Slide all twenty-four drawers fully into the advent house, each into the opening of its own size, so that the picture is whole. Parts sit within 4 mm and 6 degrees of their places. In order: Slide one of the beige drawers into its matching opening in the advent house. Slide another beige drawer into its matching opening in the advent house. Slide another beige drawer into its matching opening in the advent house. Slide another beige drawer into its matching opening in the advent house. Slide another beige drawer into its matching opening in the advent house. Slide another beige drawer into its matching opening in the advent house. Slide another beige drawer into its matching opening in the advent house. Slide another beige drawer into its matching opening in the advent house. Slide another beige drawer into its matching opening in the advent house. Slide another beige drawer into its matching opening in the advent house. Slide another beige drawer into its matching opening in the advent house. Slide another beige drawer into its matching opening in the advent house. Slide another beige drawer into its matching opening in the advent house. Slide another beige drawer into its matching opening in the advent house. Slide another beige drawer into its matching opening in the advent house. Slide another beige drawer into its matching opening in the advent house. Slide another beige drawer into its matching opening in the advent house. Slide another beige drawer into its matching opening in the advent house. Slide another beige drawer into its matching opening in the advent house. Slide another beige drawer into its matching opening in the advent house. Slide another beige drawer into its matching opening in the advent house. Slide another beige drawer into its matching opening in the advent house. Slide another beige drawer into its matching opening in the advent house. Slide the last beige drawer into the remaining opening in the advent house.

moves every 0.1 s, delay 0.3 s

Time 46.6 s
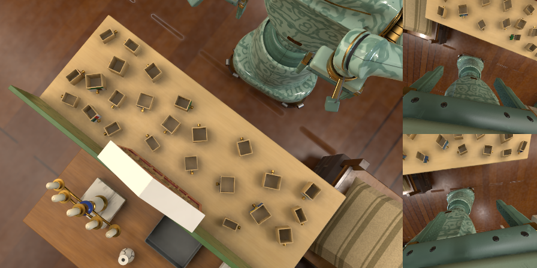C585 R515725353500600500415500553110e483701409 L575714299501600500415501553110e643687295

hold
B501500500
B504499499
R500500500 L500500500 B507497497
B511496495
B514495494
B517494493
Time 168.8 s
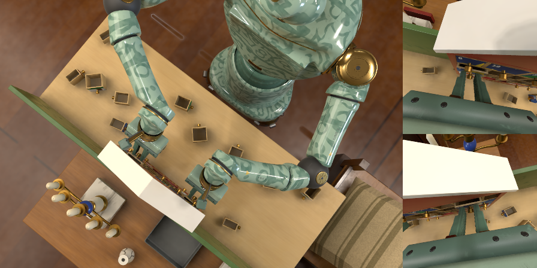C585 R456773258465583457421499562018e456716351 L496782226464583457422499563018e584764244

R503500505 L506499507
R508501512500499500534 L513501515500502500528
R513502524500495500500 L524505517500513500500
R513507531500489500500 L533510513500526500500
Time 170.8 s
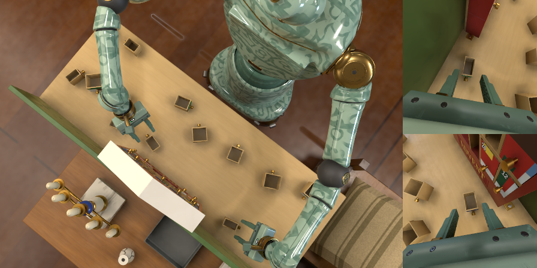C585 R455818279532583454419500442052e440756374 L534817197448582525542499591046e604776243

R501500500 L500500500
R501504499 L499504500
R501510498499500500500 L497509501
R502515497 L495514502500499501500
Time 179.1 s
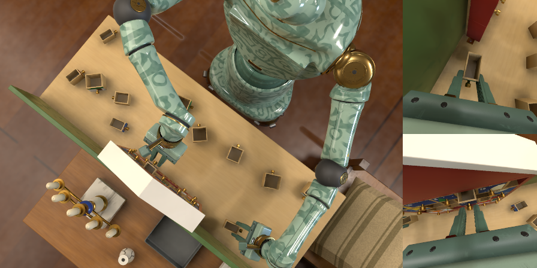C585 R468773253465583457421499562018e463715343 L531814198448582524541500591029e602776243

R496499494 L489484528500491500500
R498499497 L488485532500488500500
R500499501 L487485532501486500500
R505499508e501491504 L487485531501484500500
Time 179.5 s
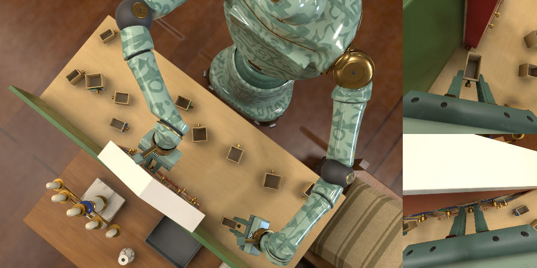C585 R465773249465583457421499562018e464717341 L527807206446582518531500595029e610778244

R510501516500499500540e497489510 L487487530501483500500
R506506530500493501500 L488486529500482501500
R497513540500485500500 L487486529500482500500
R483518541500476499500 L485487528500481500500
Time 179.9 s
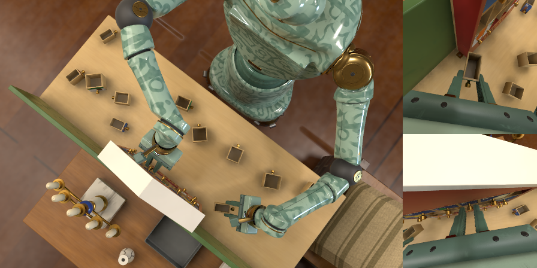C585 R467773252466583456421499561018e463715343 L522801219444582505507499600029e616780245

R473522538500469500500 L484487526500480500500
R471523534501465500500 L483488524501480500500
R473521532501463500500 L482487523501481501500
R474521531500461500500 L481488523500481501500
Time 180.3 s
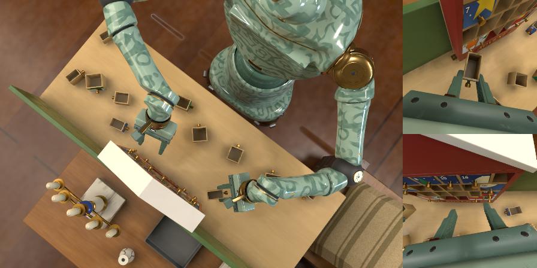C585 R463779267479583448407500537058e451718358 L517796230444582490482500598029e615779245

R476521531500461500500 L480488523500481500500
R476522531500460500500 L477488522501482500500
R476522531499459501500 L476489521501483500500
R477523532499460501500 L475490520500483500500
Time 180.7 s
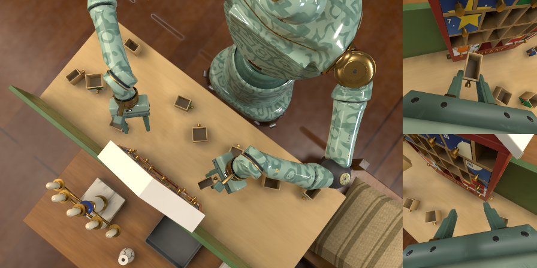C585 R450790283515583447403500474058e438739384 L507790242450583473451499587029e600774243

R476524533500461500500 L473489520500484501500
R475526534500462500500e501513483 L472489519500486501500
R473528536500463500500 L472490515500489501500
R471528536500468501500e504519479 L476493502501493501500
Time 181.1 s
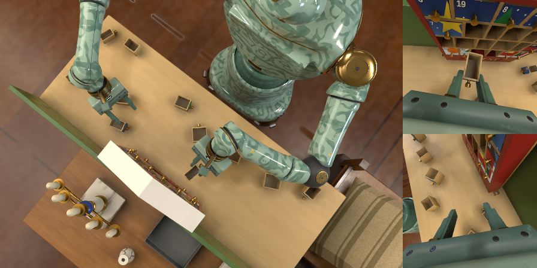C585 R439800298543583464435500424058e438749385 L496785251459583462431499572029e582766246

R472528533500474501500e506524479 L482497489501496500500
R481526523500483501500e506522482 L489499487
R491521511501492501500e505516488 L494499491
R498511504501497501500e503508493
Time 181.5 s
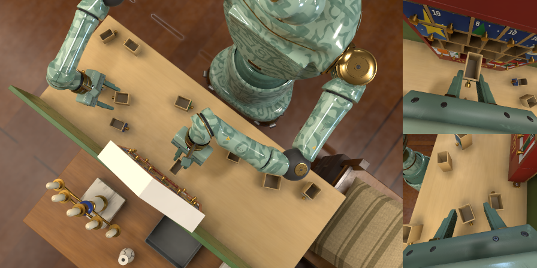C585 R426813314556582487478499402058e439757377 L485783252465583458422499563029e569761251

R500503501
hold
L501500500
hold
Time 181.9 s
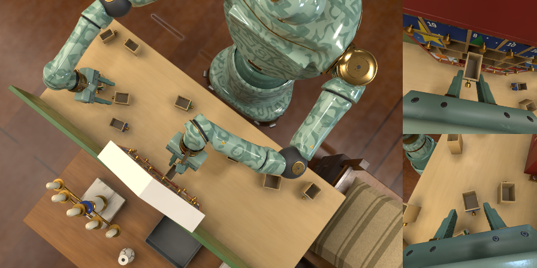C585 R424818317556582492486500401058e441762374 L483783250464583458422499563029e568762251

hold
R502504499500499501500 L498499497
R503509498500498501500 L496499494
R504514498 L495500493499500500500
R504518498501499501500 L494500492
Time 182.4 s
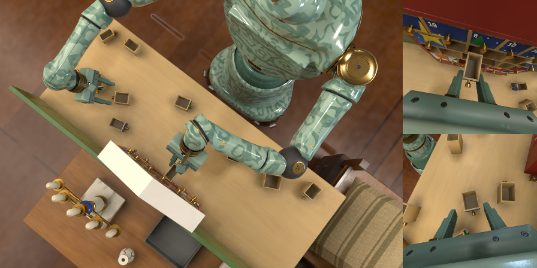C585 R424819316556583492486500401058e441762373 L483783249464583458422499563029e568762251

R504519499 L492499491
R504518499500500500500 L491500488
R503514500 L492500489
R503510500 L494500491
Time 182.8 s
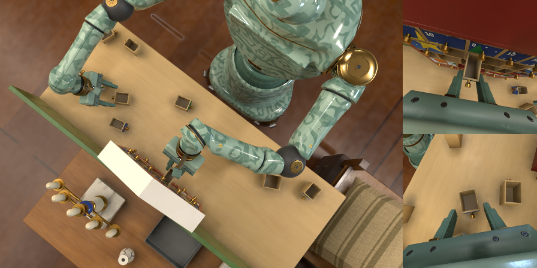C585 R426827315555583494488501401058e443766371 L480783246465583457422499563029e567761253

R502505500 L496499494
R501503500 L498499497
hold
hold
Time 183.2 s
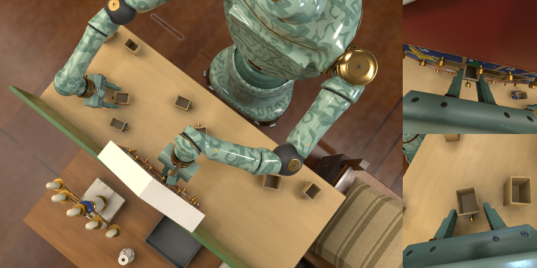C585 R427832315555583494488501401058e443768370 L477783242464583457422499563029e565761253

R500499501500500500460 L501500501500500500510
R500499501500500500460 L501500500500500500507
R500499500500500500460 L500499500
hold
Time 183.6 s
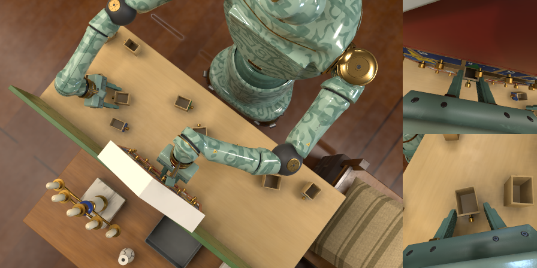C585 R427832315555583494488501401055e443769370 L476783241464583457422499563031e565761254

L501499502
R501496501 L504499505
R501492501 L508500509
R500486500 L509500512
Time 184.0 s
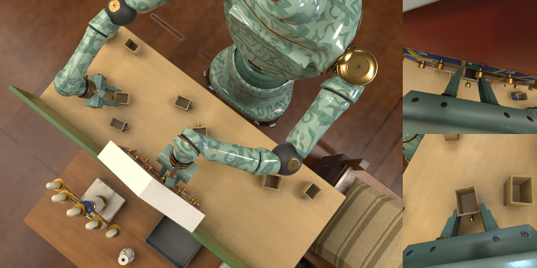C585 R427832315555583494488501401041e444769370 L476783241464583457422499563036e565761254

R501480500 L509500511
R501476501 L506499507
R500475501 L503499504500500500482
R500478500 L502499503
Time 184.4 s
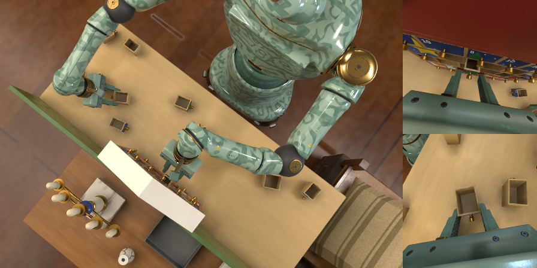C585 R427828315555583494488501401041e443767371 L479783245464583457422499563036e566761253

R501483500
R501490501 L501500501
hold
hold
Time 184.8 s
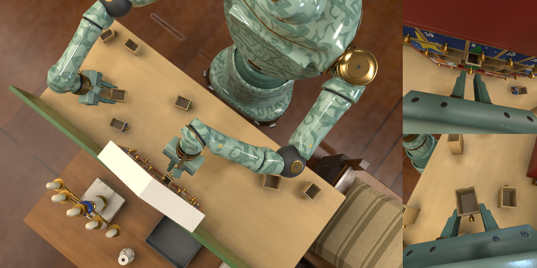C585 R427818315555583494488501401041e441763374 L481783247464583457422499563018e567762252

hold
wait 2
R500493500 L497499496
R503486499500501500500 L493499491
R515481493500505500500 L492499489
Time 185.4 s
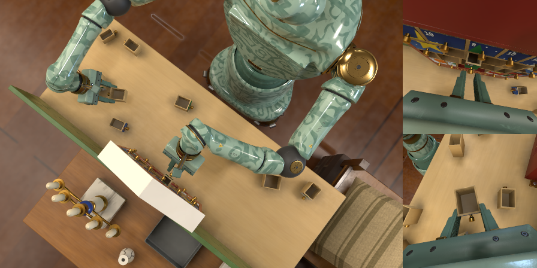C585 R427817315555583494488501401041e441762375 L481783247464583457422499563018e567762252

R528479486500511500500e495490519 L492499489
R537479481500517500500e495491522 L493499491
R541481478500521499500e497494523 L495499494
R541483478499524498500 L498499496500500500500
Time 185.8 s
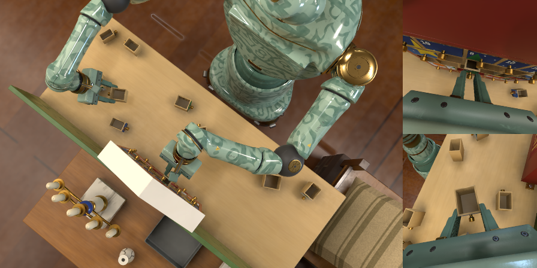C585 R431811313554583491483501402041e439758380 L478783243464583457422499563018e565761254

R539483478499526499500 L501499500
R537484477500528499500 L505499505
R535486476500529499500 L513501513500499500540
R533486476499530499500 L528504517500498500540
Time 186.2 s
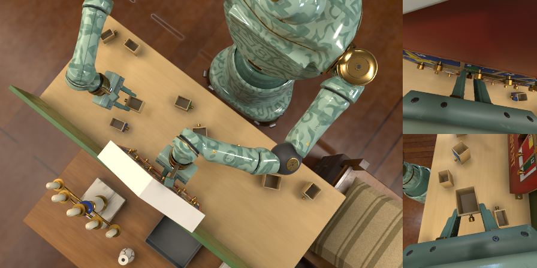C585 R449803303548583473451501413041e438756388 L476783241465583457422499563018e564760254

R532485474499531500500 L542508518501497500540
R531487473499531500500 L553513509501495499520
R528488473499530500500 L558517499502492498500
R527488472499531499500 L561520494503490498500e547508484
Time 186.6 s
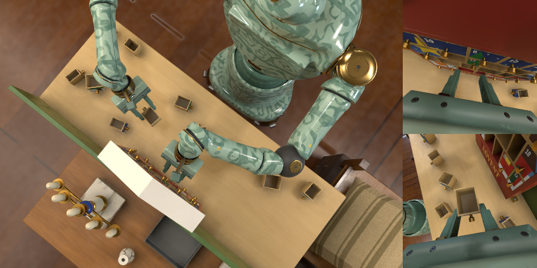C585 R461798294535583457422501438041e438754389 L482783245465583457421499562056e568762252

R526489471500531499500 L561521493503489498500
R526490470500530500500 L560521493503489498500
R525490469500530500500 L560522494503488498500
R524490467499529500500 L559524494503488498500
